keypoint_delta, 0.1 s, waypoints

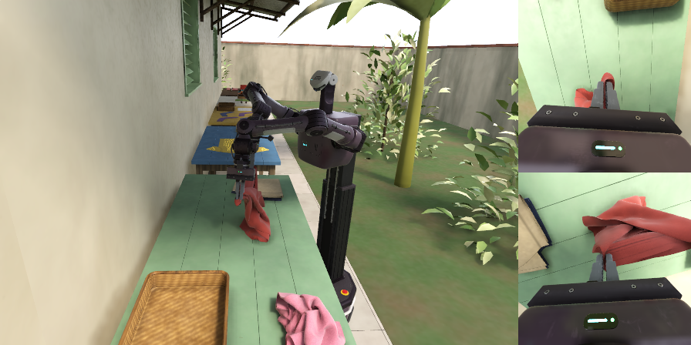R -20 527 1516, -3 99 -10, -13 -11 -99, 5. L -64 561 1215, -5 97 -22, -99 -2 13, 4. Base. Camera 1625, 1 35 94, 100 -3 0

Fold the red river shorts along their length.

R525449500500499497501501505 L514460501502496487493495487 B500500500
